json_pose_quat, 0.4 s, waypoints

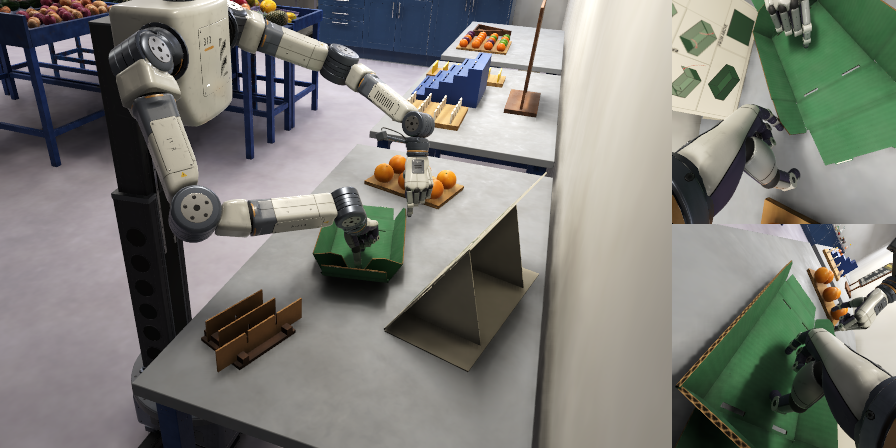R 528 -113 864, 22 3 -98, -8 100 1, 43, tips 13 9 120, 14 89 122, 6 44 74, -10 40 66, -22 39 60. L 616 145 897, -5 21 -98, -24 95 21, 45, tips 13 -5 121, 15 -88 123, 6 -44 75, -10 -40 66, -21 -39 60. Base. Camera 701 -1262 1624, -17 85 -50, 97 22 4
{"right": {"position": [0.528, -0.113, 0.864], "rotation": [0.110, -0.037, 0.993, 0.010], "gripper": 0.043, "thumb": [0.013, 0.009, 0.120], "index": [0.014, 0.089, 0.122], "middle": [0.006, 0.044, 0.074], "ring": [-0.010, 0.040, 0.066], "little": [-0.022, 0.039, 0.060]}, "left": {"position": [0.616, 0.145, 0.897], "rotation": [0.011, 0.122, -0.987, -0.106], "gripper": 0.045, "thumb": [0.013, -0.005, 0.121], "index": [0.015, -0.088, 0.123], "middle": [0.006, -0.044, 0.075], "ring": [-0.010, -0.040, 0.066], "little": [-0.021, -0.039, 0.060]}, "base": [0.000, 0.000, 0.000]}

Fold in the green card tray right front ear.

{"right": {"position": [0.528, -0.114, 0.848], "rotation": [0.101, -0.039, 0.994, 0.008], "gripper": 0.036, "thumb": [0.012, 0.014, 0.120], "index": [0.016, 0.087, 0.124], "ring": [-0.010, 0.041, 0.065], "little": [-0.021, 0.039, 0.059]}, "left": {"position": [0.622, 0.145, 0.893], "rotation": [0.011, 0.122, -0.987, -0.104], "gripper": 0.046, "thumb": [0.013, -0.005, 0.122], "middle": [0.006, -0.043, 0.075], "ring": [-0.010, -0.041, 0.066]}}
